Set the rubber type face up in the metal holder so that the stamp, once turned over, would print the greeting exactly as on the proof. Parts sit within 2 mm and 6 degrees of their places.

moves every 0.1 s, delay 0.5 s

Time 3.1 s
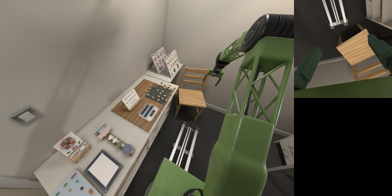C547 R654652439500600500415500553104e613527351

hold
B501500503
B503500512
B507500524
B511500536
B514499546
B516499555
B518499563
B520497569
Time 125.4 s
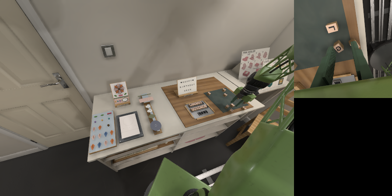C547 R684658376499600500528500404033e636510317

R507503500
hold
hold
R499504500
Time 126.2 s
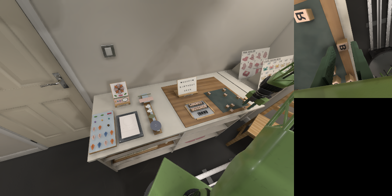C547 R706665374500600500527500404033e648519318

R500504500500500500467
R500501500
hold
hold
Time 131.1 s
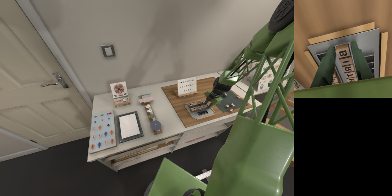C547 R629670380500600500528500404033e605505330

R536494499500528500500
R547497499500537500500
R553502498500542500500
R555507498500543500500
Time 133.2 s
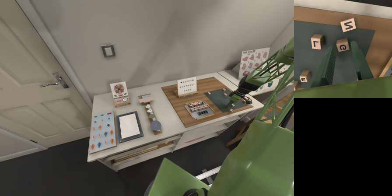C547 R672667379500600500421500438033e630512324

hold
R500500500
hold
R500499500
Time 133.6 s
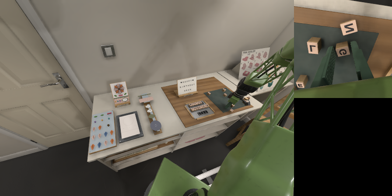C547 R672671379500600500421500438030e631513325

R500492500
R499484500
R497477499500498500500
R494475498500495500500
R484480496500489500500
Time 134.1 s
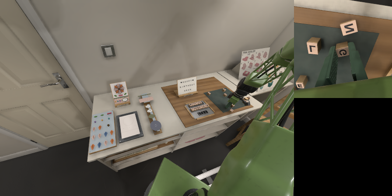C547 R672671379500600500421500438023e631513325

R473490494500482500500
R462496491500475500500
R454498488500469500500
R451499488500466500500
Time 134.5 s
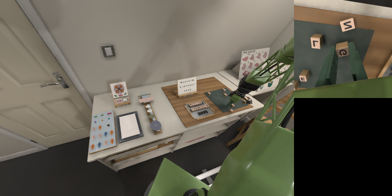C547 R672663378500600500423500437023e627508321

R451501487499466500500
R451500487499467500500
R451500488500468501500
R458505489500472501500
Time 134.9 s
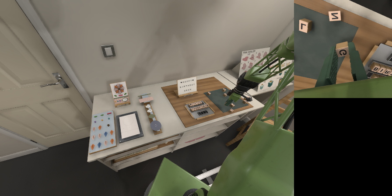C547 R658659375500600500446500416023e617501318

R468510491500477501500
R478511495500484500500
R486508497500491500500
hold
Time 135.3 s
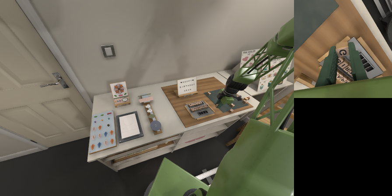C547 R636659370501600500495500400023e605496317

R499501499500499500500
R500500500
hold
hold
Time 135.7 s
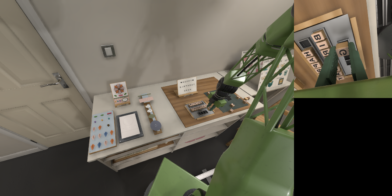C547 R623662367500600500526500403023e600496320

R500505500
R500510500500500501500
R500511500
R500508500
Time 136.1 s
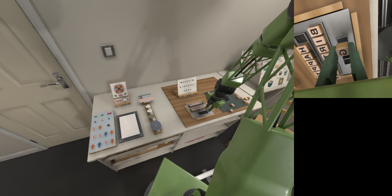C547 R622663366500600500528500404023e600496320

R500507500
R500507500
R500506500
R500507500
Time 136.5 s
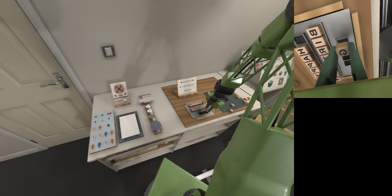C547 R622666366499600500528500404023e601498322

hold
hold
R500501500500500500510
hold
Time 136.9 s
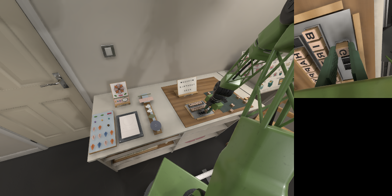C547 R622669366500600500528500404023e603500325

hold
hold
R500499500
R500492500
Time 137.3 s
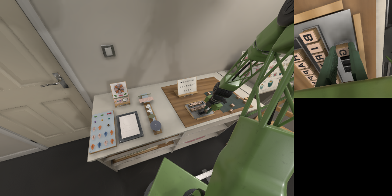C547 R622670366499600500528500404023e603500325

R500484500
R502476500
R508474502
R519481505500501500500
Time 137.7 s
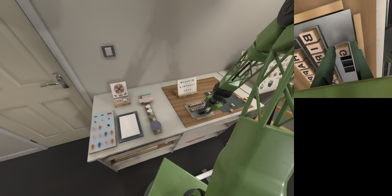C547 R622670366499600500528500404033e603500325

R531490509
R545497513499502500500
R554499514
R558501515500502500500
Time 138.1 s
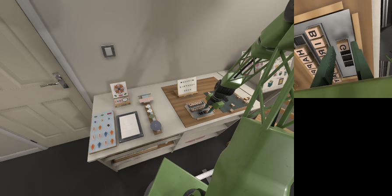C547 R623662367500600500528500404033e601495319

R558500516501502499500
R558501516501502499500
R558500516500502499500
R559500516500503500500
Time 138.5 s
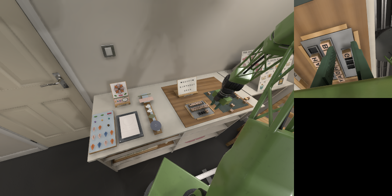C547 R639658371499600499526500403033e610498318

R558501515
R558501515500502499500
R557501516500502499500
R557504516501502499500
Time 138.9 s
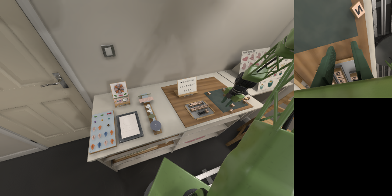C547 R662658377499600500524500403033e621503319

R557509515501502499500
R549512513500502499500
R538513511
R525511507501501500500
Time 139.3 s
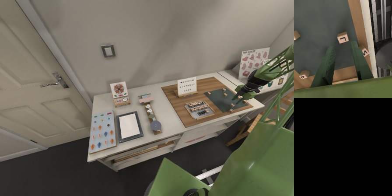C547 R691658384499600499520499402033e639516322

R516508504501501500500
R507503503
R502501502500500499500
hold
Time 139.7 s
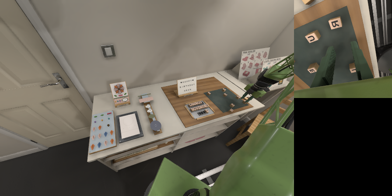C547 R714662390500600499517500401033e651529325

hold
R499504500
R499509500500499500500
R500512500
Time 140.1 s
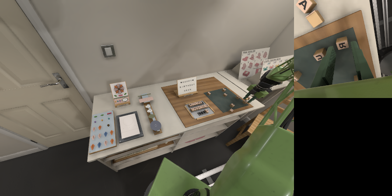C547 R720665392500600500516500401033e654532326

R500512500
R500508500
R500504500500500500467
hold
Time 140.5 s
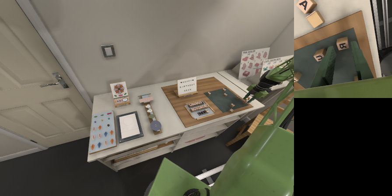C547 R720665392500600500516500401033e654532327

hold
R500500500
hold
hold
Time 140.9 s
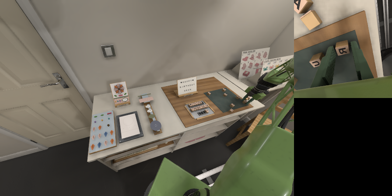C547 R720670392500600500517500401033e656535328

R500499500
R500492500
R499484500
R497477499
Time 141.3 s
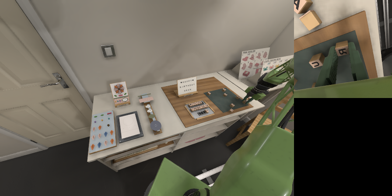C547 R720671392500600500517500401023e656535328

R493475498
R482480495
R471489492500499500500
R458496489
R450499486499498500500
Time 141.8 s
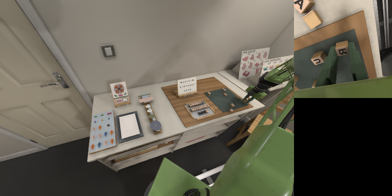C547 R719666392500600500517500401023e654531326

R446499485
R446500486500498501500
R446500485500498501500
R446500485
